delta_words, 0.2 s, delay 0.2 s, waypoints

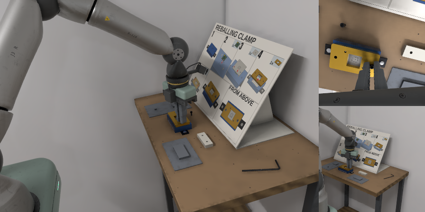R 22 439 722, 1 100 0, 57 0 -82, 7. Camera 482, -5 47 88, 99 11 0

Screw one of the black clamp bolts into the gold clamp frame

R right 0 ccw 1 open 6
